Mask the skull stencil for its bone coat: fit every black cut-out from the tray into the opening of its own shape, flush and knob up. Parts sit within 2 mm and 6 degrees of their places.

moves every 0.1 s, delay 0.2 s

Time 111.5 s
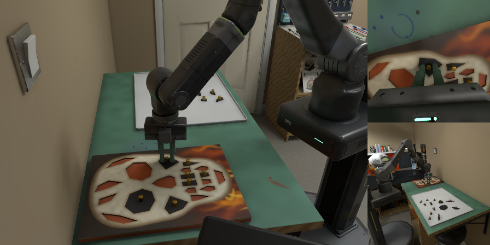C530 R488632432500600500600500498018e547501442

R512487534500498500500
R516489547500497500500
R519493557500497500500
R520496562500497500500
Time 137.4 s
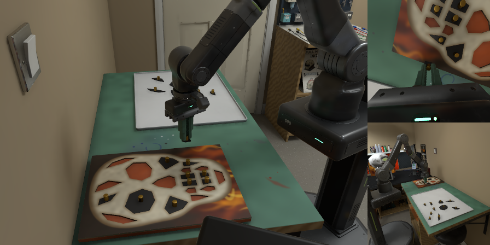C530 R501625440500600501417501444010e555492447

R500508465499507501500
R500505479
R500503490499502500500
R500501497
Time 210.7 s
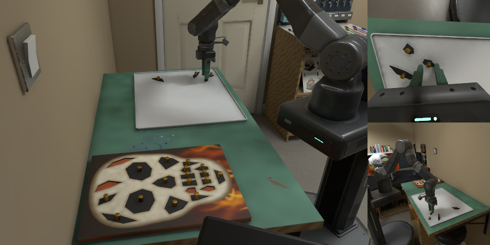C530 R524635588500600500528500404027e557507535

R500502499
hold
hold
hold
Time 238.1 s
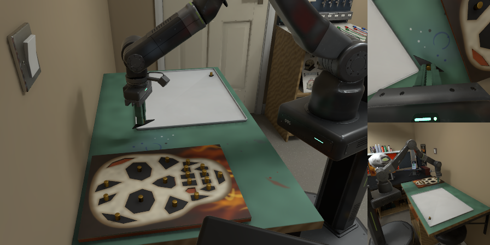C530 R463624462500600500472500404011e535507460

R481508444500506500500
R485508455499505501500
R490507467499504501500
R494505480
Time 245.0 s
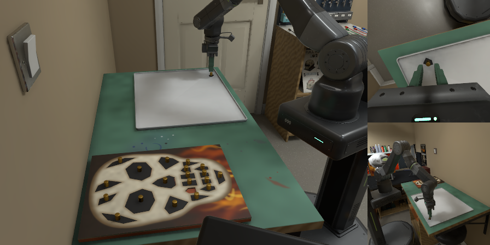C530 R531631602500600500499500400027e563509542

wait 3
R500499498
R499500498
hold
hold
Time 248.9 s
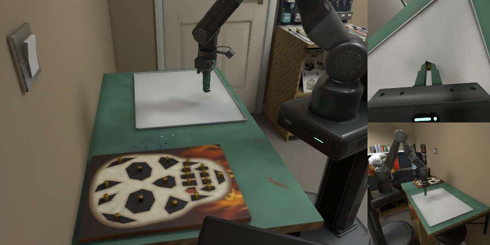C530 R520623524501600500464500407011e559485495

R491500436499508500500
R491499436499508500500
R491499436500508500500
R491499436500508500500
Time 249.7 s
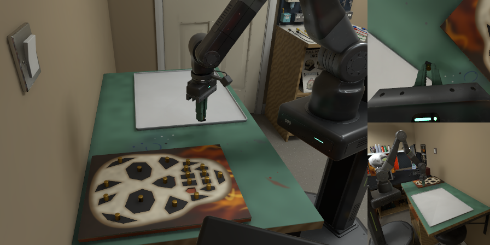C530 R513623468500600501442501418011e559485462

R491500436499508501500
R491500436499508500500
R490502436499508500500
R490504436499508500500
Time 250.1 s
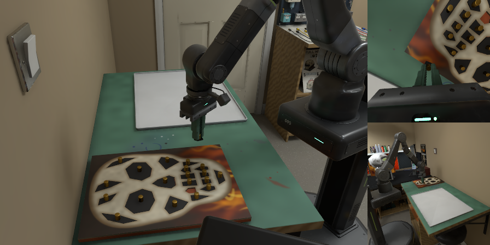C530 R509623440500600500433500426011e560488447

R491507439499508500500
R491508445499508500500
R493508455499506500500
R495507467500504500500
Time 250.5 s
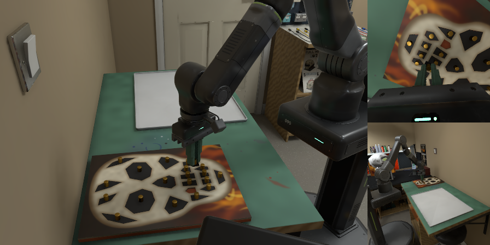C530 R505626413500600500424500435011e559495432

R497505480
R499503490499501500500
hold
R500500500
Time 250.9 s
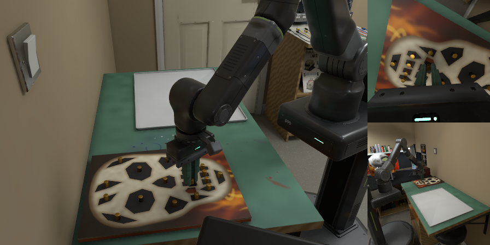C530 R504629403500600500422500438011e558499427

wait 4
R501499502
hold
R501499502
hold
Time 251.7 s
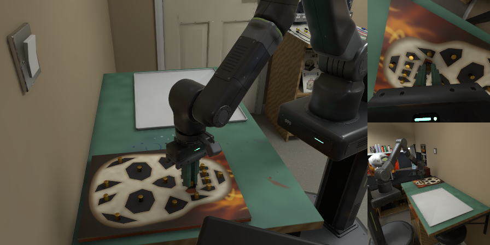C530 R504629403500600500421500438011e558499427

hold
hold
R501503500
R501508500
R501510500
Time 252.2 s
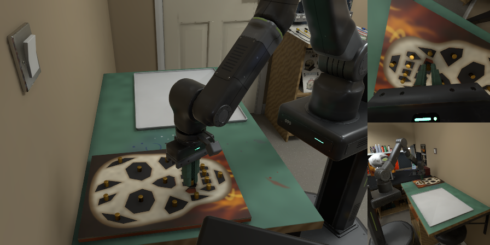C530 R504629403500600500421500438011e558500427

R500509500500501501500
R500507501
R501504501500500500500
hold
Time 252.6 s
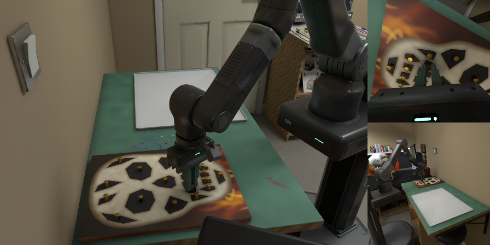C530 R504634403500600500421500439011e557502425

hold
hold
R501500500500500500510
R501500501500500500507
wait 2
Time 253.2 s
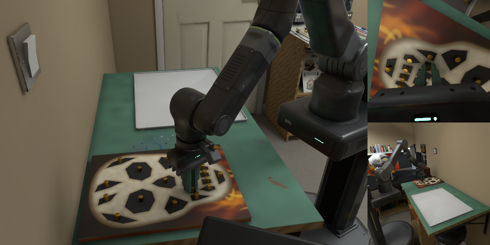C530 R504634403500600500421500438011e556502425

R500499500
hold
hold
hold
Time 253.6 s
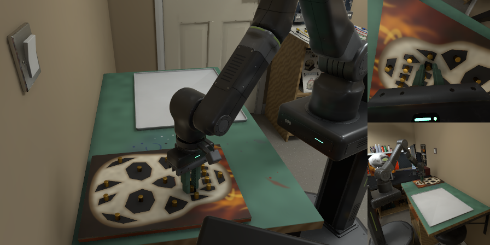C530 R504634403500600500421500438018e556502425

R501495501
R501489501
R501479502500498500500
R500470503500496500540
R500464507500491500540
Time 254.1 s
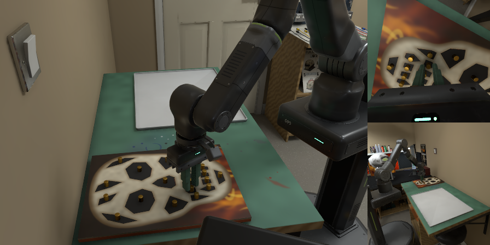C530 R504630403500600500422500438018e558499427

R500462511500485500540
R500461515500479500540
R499461518500474500540
R499461520500471500540
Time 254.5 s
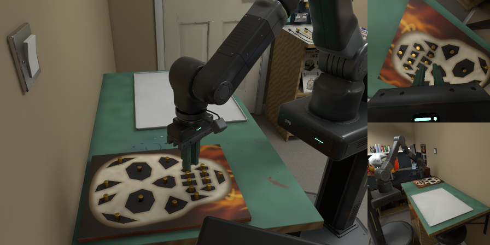C530 R504614408500600500437500422036e565490434

R500462521500470500540
R500464518501474500533
R500468515501480500500
R500476510500486500500
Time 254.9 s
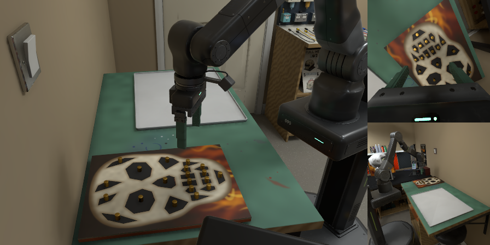C530 R503597416500600500475500403110e572482443

R500485506500492500500
R500493502500496500500
R501498501
hold
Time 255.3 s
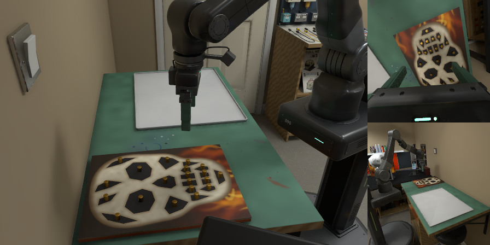C530 R503590419500600499490499401110e575479447

hold
hold
hold
hold
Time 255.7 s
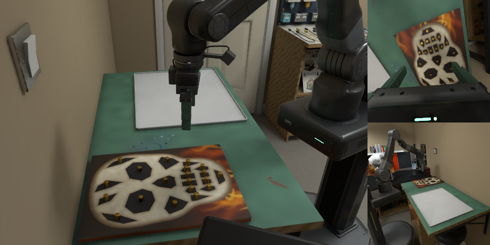C530 R503590419500600500490500401110e575479447

hold
hold
hold
hold
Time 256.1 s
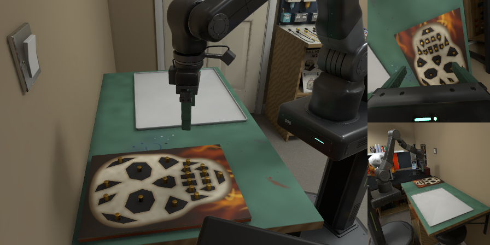C530 R503590419500600500490500401110e575479447

done
